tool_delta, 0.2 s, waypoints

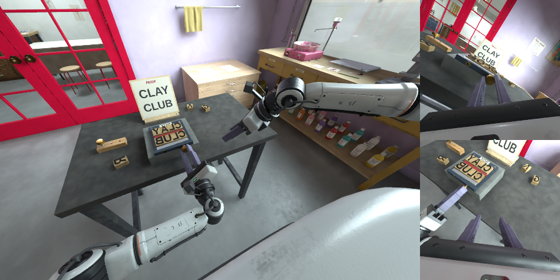R 80 374 419, -47 82 33, 57 0 82, 54. L -99 436 385, -42 0 91, 68 -66 32, 26. Base. Camera 495, 0 70 72, 100 0 0

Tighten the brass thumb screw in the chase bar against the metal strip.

R500500499500500500500 L501502500499501558488 B500500500
